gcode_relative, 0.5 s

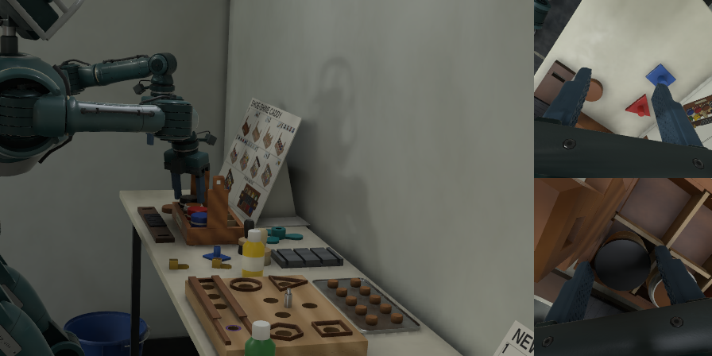R 468 110 67, 13 12 -98, 67 -74 -1, 62. L 430 337 176, 0 1 -100, 89 46 0, 61. Base. Camera 28 -1975 574, 29 93 -21, 96 -29 5

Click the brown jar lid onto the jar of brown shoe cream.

T1 G91 G1 X-7.6 Y-26.5 Z42.0 A-0.3 B0.4 C0.1 S61.5
T2 G91 G1 X1.6 Y-38.0 Z-33.7 A-0.1 B0.0 C10.2 S72.0
